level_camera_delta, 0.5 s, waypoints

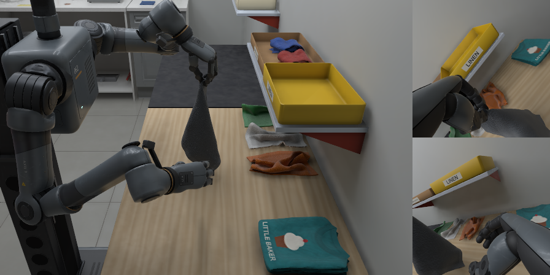R -36 599 841, -3 50 87, 100 0 4, 36, tips 17 20 124, 26 72 125, 6 73 125, -15 73 121. L -8 442 1082, 2 99 14, -98 -1 18, 0, tips 16 -44 122, 24 -56 124, 6 -53 123, -13 -50 121. Base. Camera 782, 0 51 86, 100 0 0

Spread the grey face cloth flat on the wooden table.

R500500500500500500501t500500500i500500500m500500500r500500500 L500500500500500500500t505470482i498521490m500509495r500499500 B500500500
